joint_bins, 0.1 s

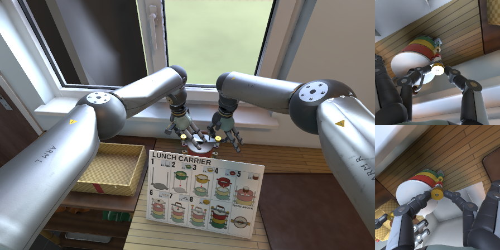R joints 98 1 -132 46 -57 32 -97, 717 -93 991, 8 6 -99, -49 -87 -9, 24, tips 0 -22 146, 23 102 130, 0 20 147, -23 102 129. L joints 89 0 -101 34 -74 9 2, 719 65 991, 12 -9 -99, 55 84 -1, 24, tips 0 22 145, 23 -102 129, 0 -20 147, -23 -103 129. Torso joints 829. Base. Head 4 41. Camera 142 6 1564, 75 5 -66, 7 -100 0

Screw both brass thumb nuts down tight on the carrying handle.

125 128 136 122 119 123 152 14 128 133 126 128 126 130 128 121 125 128 125 130 130 127 119 128 131 137 99 15 128 123 126 128 130 130 128 136 124 128 131 130 128 128 128 128 128 128
